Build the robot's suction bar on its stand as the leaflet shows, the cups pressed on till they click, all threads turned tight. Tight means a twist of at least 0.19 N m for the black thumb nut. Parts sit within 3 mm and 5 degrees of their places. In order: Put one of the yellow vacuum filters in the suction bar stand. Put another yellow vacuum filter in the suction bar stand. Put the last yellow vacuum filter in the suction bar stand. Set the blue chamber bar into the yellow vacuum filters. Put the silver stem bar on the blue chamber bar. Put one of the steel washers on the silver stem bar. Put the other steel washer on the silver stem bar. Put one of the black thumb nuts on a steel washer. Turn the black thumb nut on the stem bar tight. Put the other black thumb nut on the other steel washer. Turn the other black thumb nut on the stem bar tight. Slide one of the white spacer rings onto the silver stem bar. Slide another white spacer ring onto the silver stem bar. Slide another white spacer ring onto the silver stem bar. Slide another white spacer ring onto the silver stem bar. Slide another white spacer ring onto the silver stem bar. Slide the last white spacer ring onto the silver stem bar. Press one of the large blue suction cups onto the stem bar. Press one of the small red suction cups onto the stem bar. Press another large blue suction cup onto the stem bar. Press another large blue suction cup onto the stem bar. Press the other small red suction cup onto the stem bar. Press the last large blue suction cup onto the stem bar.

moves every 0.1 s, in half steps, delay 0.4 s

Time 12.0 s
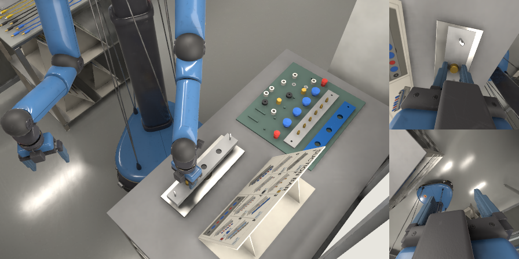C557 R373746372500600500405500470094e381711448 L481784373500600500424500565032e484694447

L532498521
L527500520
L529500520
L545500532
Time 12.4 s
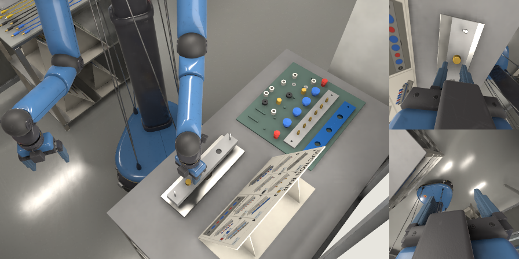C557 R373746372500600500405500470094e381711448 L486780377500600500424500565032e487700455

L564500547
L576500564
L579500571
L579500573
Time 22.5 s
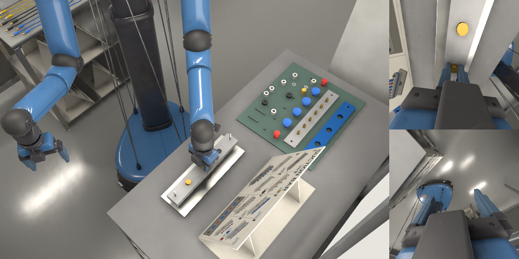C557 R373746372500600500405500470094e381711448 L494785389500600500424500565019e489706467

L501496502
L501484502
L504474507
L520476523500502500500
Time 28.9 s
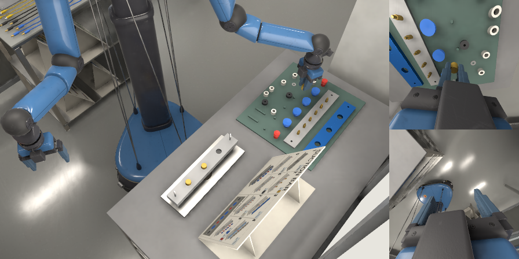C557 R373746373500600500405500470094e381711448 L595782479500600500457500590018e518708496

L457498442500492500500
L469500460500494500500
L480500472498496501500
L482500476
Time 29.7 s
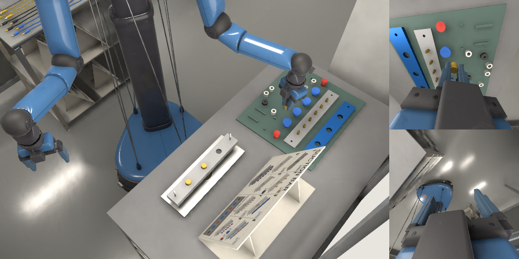C557 R373746372500600500405500470094e381711448 L574777450500600500446500584018e506711492

L427500421498490501500
L424500423498488501500
L421500427498488501500
L416500434501490502500
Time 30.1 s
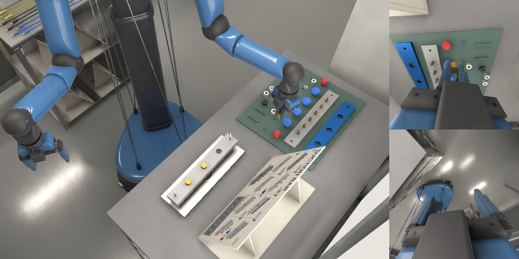C557 R373746372500600500405500470094e381711448 L564776436500600500441500580018e503711488

L409500442501490502500
L405500451498488501500
L399500462498488501500
L397500470498490501500
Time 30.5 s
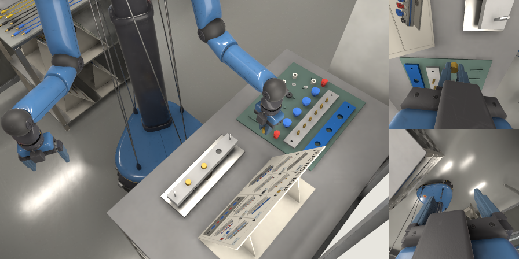C557 R373746372500600500405500470094e381711448 L546777420500600500434500575018e500711484

L402502476498490501500
L414508481501492502500
L440512487501494502500
L467514490
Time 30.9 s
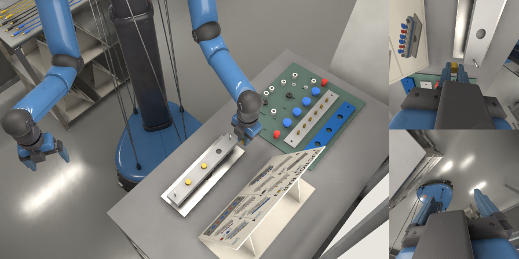C557 R373746372500600500405500470094e381711448 L528777410500600500428500570018e496711483

L486510496
hold
hold
hold
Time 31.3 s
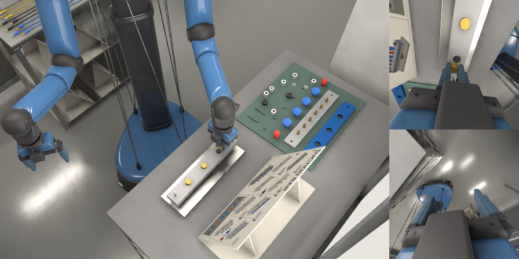C557 R373746372500600500405500470094e381711448 L510778406500600500424500565018e492712483

hold
L500500500
L500504500
L499506498
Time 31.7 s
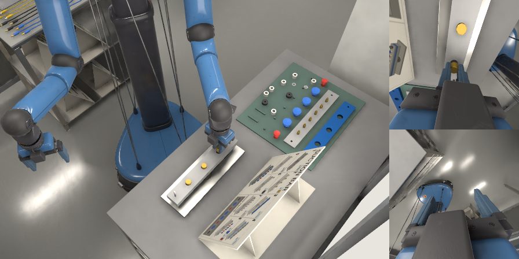C557 R373746372500600500405500470094e381711448 L508779405500600500424500565018e492712483

L499508498
L500508500
L498508501
L498510501
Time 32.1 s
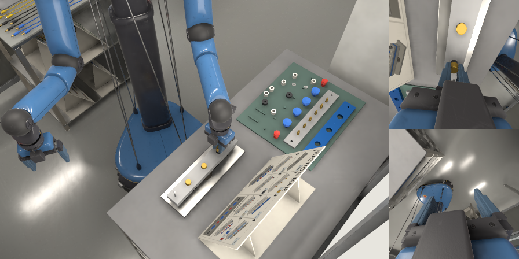C557 R373746372500600500405500470094e381711448 L508780405500600500424500565018e492711483

L500510500
L502508499
L500508500
L500510500
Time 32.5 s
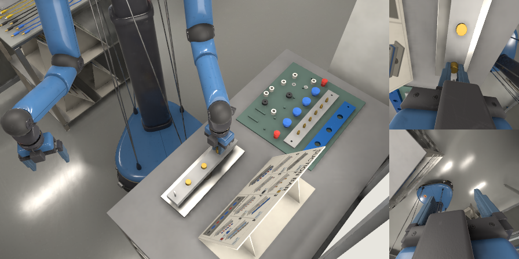C557 R373746372500600500405500470094e381711448 L508782405500600500424500565018e492711483

L500510500
L500508500
L500500500
hold
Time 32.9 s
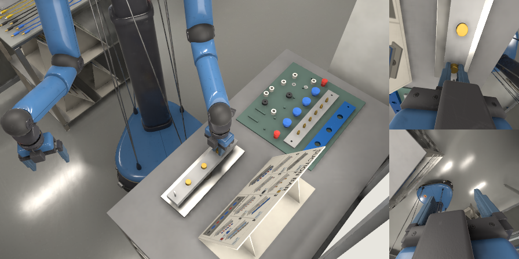C557 R373746372500600500405500470094e381711448 L508784405500600500424500565018e492711482

L500500500
hold
hold
hold
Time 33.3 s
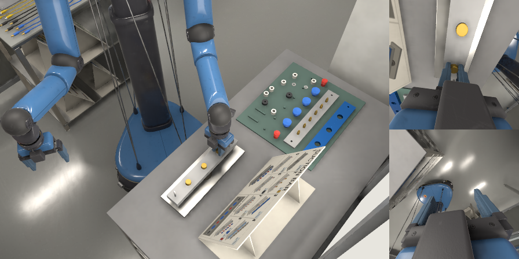C557 R373746373500600500405500470094e381711448 L508785405500600500424500565018e492711482

L500500500500500500524
hold
hold
hold
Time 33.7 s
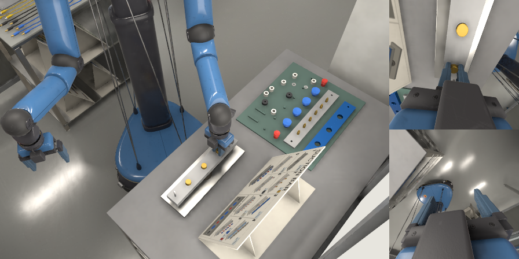C557 R373746372500600500405500470094e381711448 L508785405500600500424500565018e492711482

hold
hold
L501492502
L505476502
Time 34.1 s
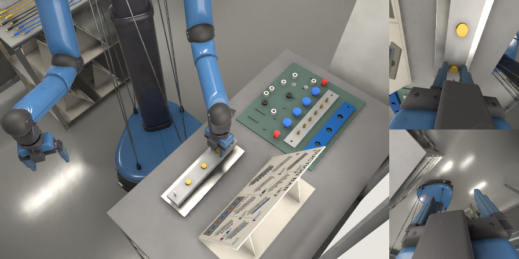C557 R373746372500600500405500470094e381711448 L508785405500600500424500565042e492711482

L519462506500500500522
L544452515
L569452522
L587458526
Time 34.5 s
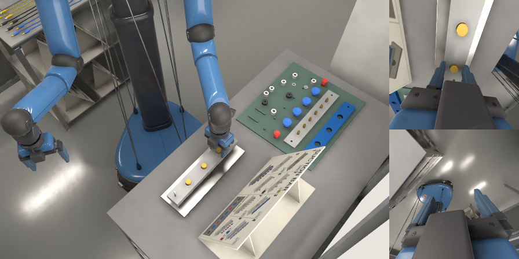C557 R373746372500600500405500470094e381711448 L508784405500600500424500565042e492711482

L595464528
L597468527
L598472526
L599476528
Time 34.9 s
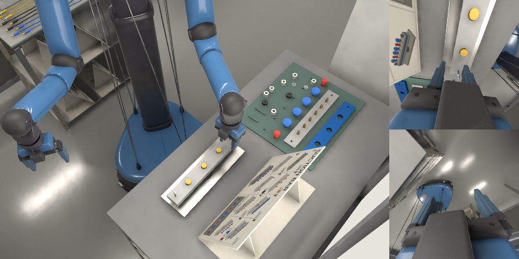C557 R373746372500600500405500470094e381711448 L522773409500600500424500565056e494712484

L600476530
L599476528
L599476528
L599476528
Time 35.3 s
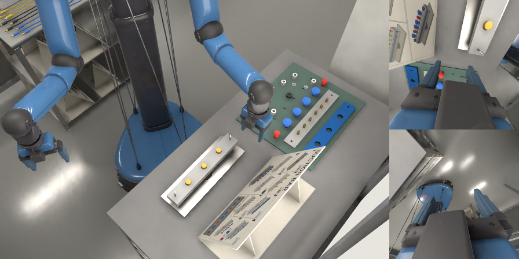C557 R373746372500600500405500470094e381711448 L544766415499600500424500565064e501710483

L599476528
L599476528
L599476528
L599476528
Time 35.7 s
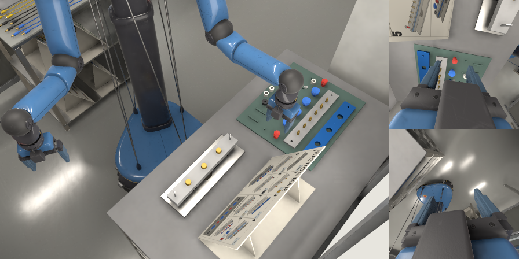C557 R373746372500600500405500470094e381711448 L563762421499600500424500565064e508708480

L599474528
L599474528
L597476527
L592478527
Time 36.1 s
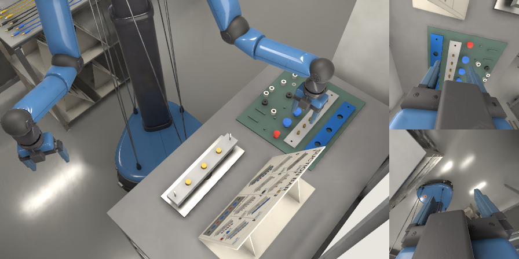C557 R373746372500600500405500470094e381711448 L585757427499600500424499565064e521703476

L579480523
L557484517
L535490510
hold
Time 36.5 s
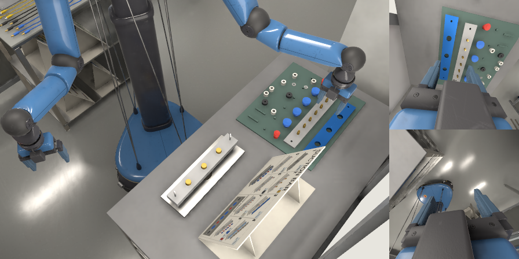C557 R373746372500600500405500470094e381711448 L609751434499600500424499565064e540691473

hold
L499498498
L500498500
hold
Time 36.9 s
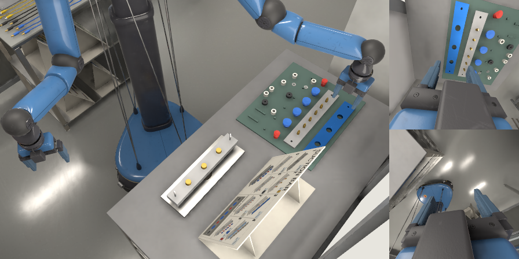C557 R373746372500600500405500470094e381711448 L618749436500600500424500565064e547684473

hold
R500504500 L500504500
R500514500e500516500 L500514500e500516500
R500528500e500532500 L500528500e500532500
R500540500e500542500 L500540500e498542501
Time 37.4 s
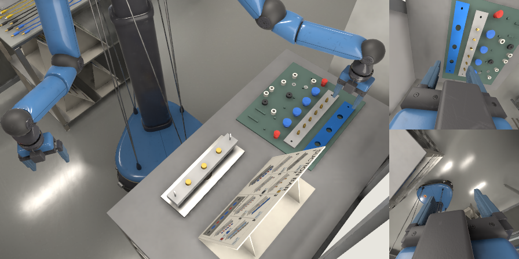C557 R373746372500600500405500470094e381711448 L618749436500600500424500565064e547684473

R500546500e501542502 L500546500e500542500
R500552500e500542504 L500554500e500542500
R500548500e501542502 L500548500e500540500
R499542503e500542500 L500540500e500542500
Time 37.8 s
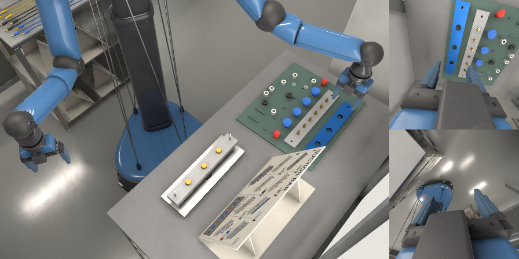C557 R373750373500600500405500470094e382714448 L618752436500600500424500565064e547687473

R498538501e500542500 L500536500e500542500
R500540500e500542500 L500538500e500542500
R500544500e500542500 L500542500e500542500
R500542500e500542500 L500544500e500542500
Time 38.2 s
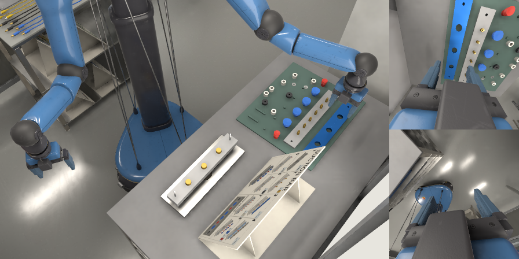C557 R373761372500600500405500470094e382724449 L618763436500600500424500565064e547696473

R500538500e500540500 L500540500e498542501
R500538500e500540500 L500538500e498542501
R500540500e500542500 L498540501e500542500
R500542500e500542500 L498542501e500542500
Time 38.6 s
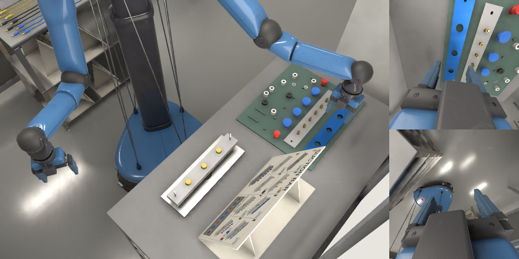C557 R373770372500600500405500470094e382733449 L618772436500600500424500565064e547706473

R500538500e500542500 L500538500e500542500
R500530500e499540498 L500530500e498544501
R500518500e499530498 L500518500e498532501
hold
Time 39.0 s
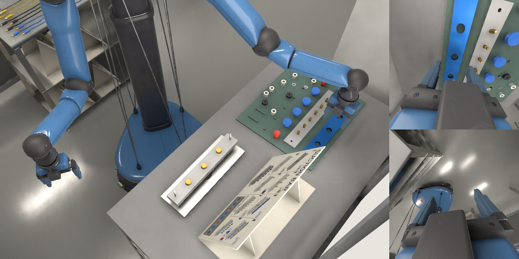C557 R373780372500600500405500470094e382744449 L618783436500600500424500565064e547717473

R498500501
hold
hold
hold
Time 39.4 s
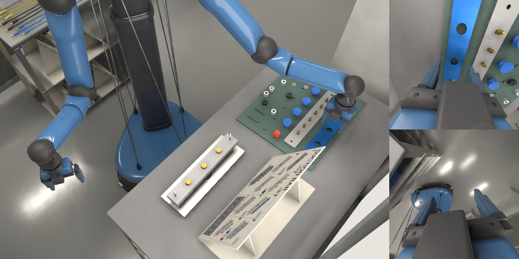C557 R373786372500600500405500470094e381751448 L618788436500600500424500565064e547724473

L500508500
L499518503
L499526503500502500500
L498528501
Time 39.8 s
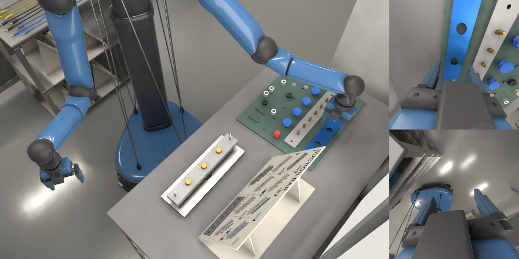C557 R373786372500600500405500470094e381750448 L618788436500600500424500565064e547724473

L498530501
L500530500
L500524500
L500516500
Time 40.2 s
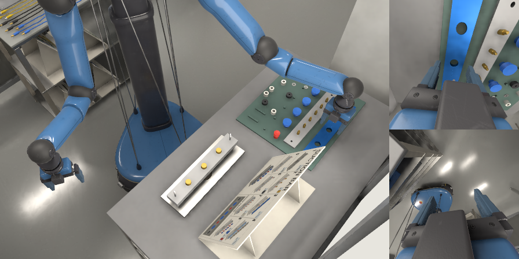C557 R373786372500600500405500470094e381750448 L618793436500600500425500566064e547723473

L498508501
hold
L500500500
L500500500500500500460
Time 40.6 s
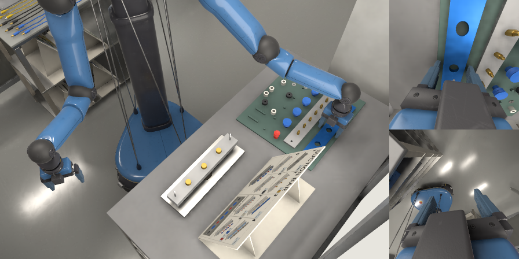C557 R373786372500600500405500470094e381750448 L617798436500600500425500566064e548722472

L500500500500500500460
L500500500500500500460
L500500500500500500460
L498500501500500500490
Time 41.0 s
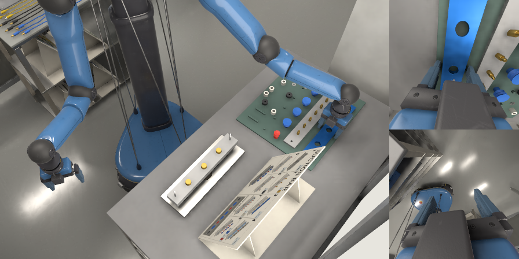C557 R373786372500600500405500470094e381750448 L617799436500600500425500566064e548722472

L498500501500500500490
L500500500500500500490
hold
hold
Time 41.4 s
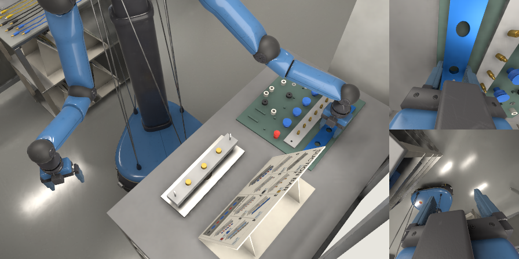C557 R373786372500600500405500470094e381750448 L617799436500600500425500566052e548722472

hold
hold
hold
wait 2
R500494500 L498494501
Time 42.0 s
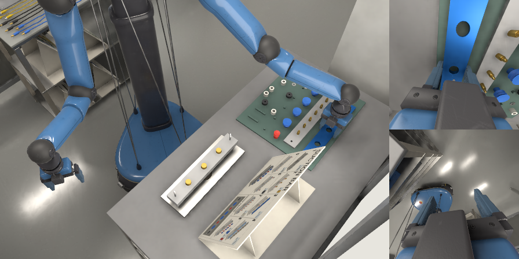C557 R373786372500600500405500470094e381750448 L617799436500600500425500566052e549722472

R500482500e500482500 L498482501e496486502
R500466500e500464500 L502462499e498466501
R498458501e500458500 L503450501e500456500
R499462503e501460502 L499452503e498462501
R498474501e501468502 L498464501e498470501
R498490501
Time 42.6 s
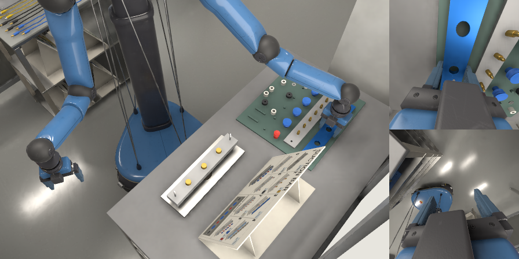C557 R373782372500600500405500470094e381747448 L618796436500600500425500566052e548718472

hold
hold
hold
hold
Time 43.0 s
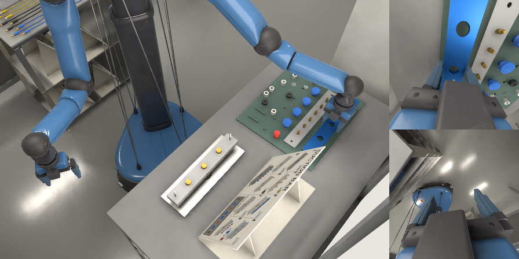C557 R373776372500600500405500470094e381740448 L617789437500600500425500566052e548712472

L500480500499500498500
L498462501
L493436504
L486418508
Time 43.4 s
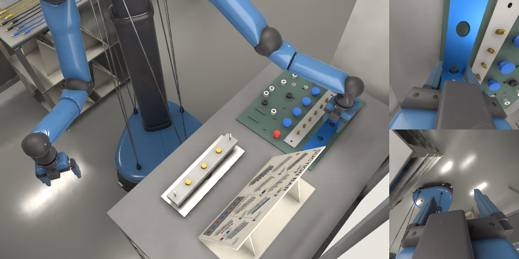C557 R373776372500600500405500470094e381741448 L617789436500600500425500566052e548712472

L470422516
L458440523
L461466521
L471484514
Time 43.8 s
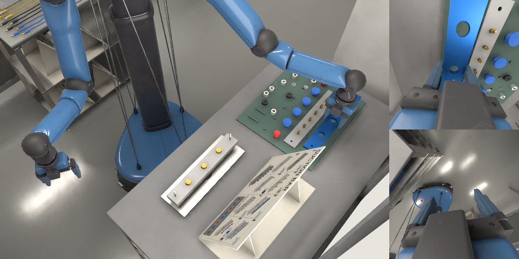C557 R373776372500600500405500470094e381741448 L616777437501600500425501566052e544717474

L469496510
L457498505
L433498493
L411494483
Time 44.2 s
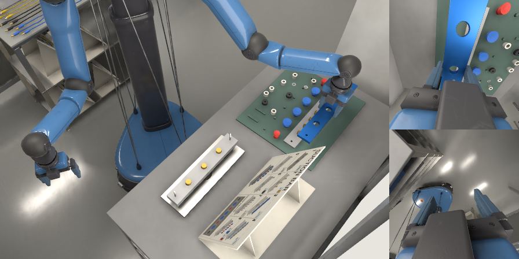C557 R373776372500600500405500470094e381741448 L609769441501600500425501566052e539722477

L400494470
L398496462498500501500
L399498457497500499500
L400498454495500496500
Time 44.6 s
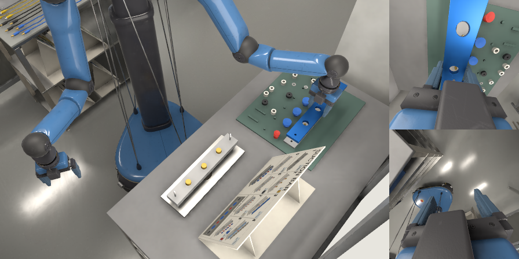C557 R373776372500600500405500470094e381741448 L598769440501600500424501566052e531728479

L401498452495500496500
L400496450495500498500
L402496449495500498500
L401498447496502500500
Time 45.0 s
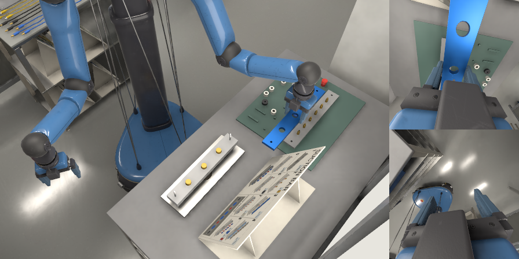C557 R373776372500600500405500470094e381741448 L573769431503600498424503565052e514737481

L402498446
L402496446496500502500
L402496446
L401496447499500503500
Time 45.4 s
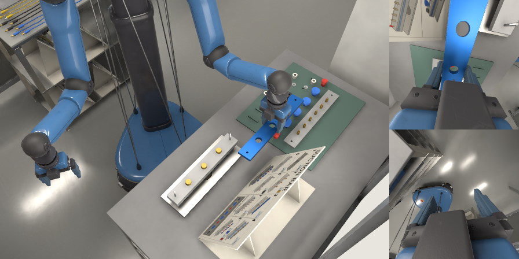C557 R373776372500600500405500470094e381741448 L554769421505600495424507565052e505739482

L400496445
L402498446500502504500
L402498446502502504500
L402496446504500503500
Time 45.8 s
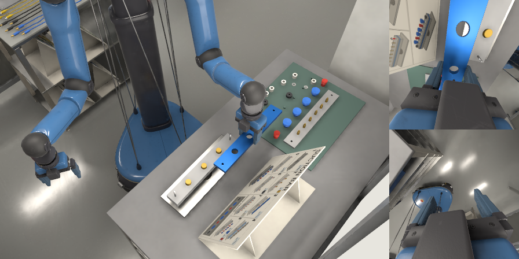C557 R373776372500600500405500470094e381741448 L532769409504600494424507565052e499740481

L407500451506500503500
L418504458506500503500
L443508470504500503500
L467510481
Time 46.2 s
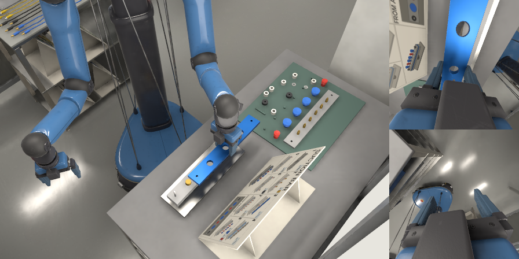C557 R373776372500600500405500470094e381741448 L511769398502600495424505565052e494739475

L486506492
hold
hold
hold
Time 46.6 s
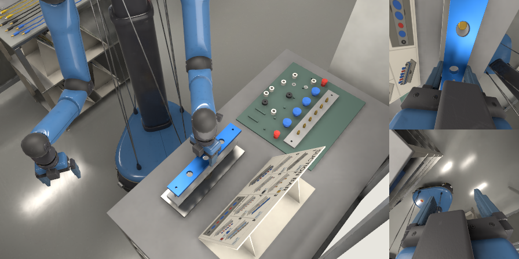C557 R373776372500600500405500470094e381741448 L496772390501600500424501565052e490736467

hold
L498498501502500499500
L498502501
L498504501
L498506501
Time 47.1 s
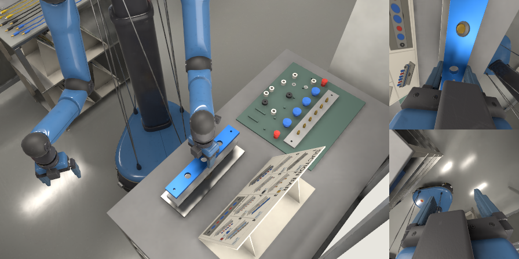C557 R373776372500600500405500470094e381741448 L495772389500600499424501565052e489736467

L498506501
L501506502
L501506502
L501506502
